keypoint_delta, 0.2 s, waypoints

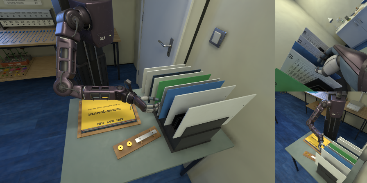R 124 453 403, 99 -4 16, 16 1 -99, 13, tips 13 26 104, 18 52 105, 3 53 105, -10 53 102, -23 54 92. Base. Camera 660, 4 70 72, 100 -6 0

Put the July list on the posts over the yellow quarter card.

R518500506501501495499501504t500499499i500501500m500500500r499501501l500500500 B500500500
